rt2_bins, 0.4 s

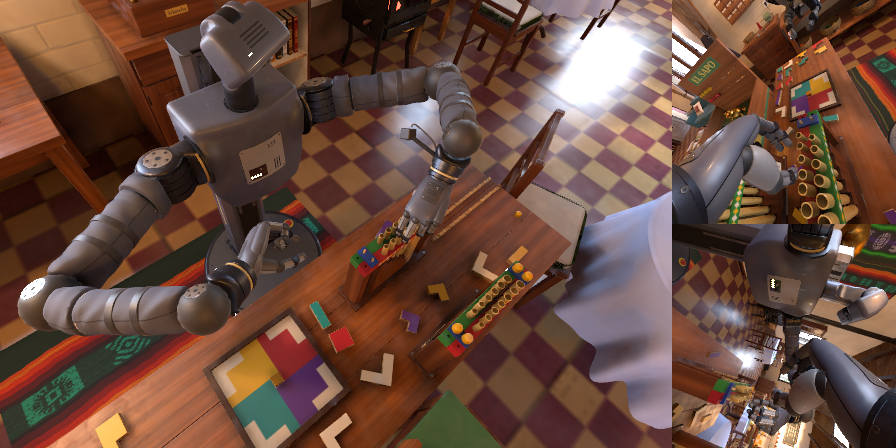R 419 -122 1120, 31 84 -44, -93 35 2, 14, tips 15 27 124, 15 67 125, 6 43 74, -10 40 66, -21 39 60. L 509 125 1061, 1 -3 -100, -32 95 -3, 33, tips 15 -22 124, 24 -71 126, 6 -70 126, -10 -40 66, -22 -39 59. Base. Camera 685 -313 1730, -36 40 -84, 65 75 8

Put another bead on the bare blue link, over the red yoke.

0 128 128 128 128 128 128 218 128 128 128 128 128 128 128 128 128 128 128 128 128 128 128 143 199 126 129 129 188 167 128 128 128 128 128 128 128 128 128 128 128 128 128 128 128 128 128 128
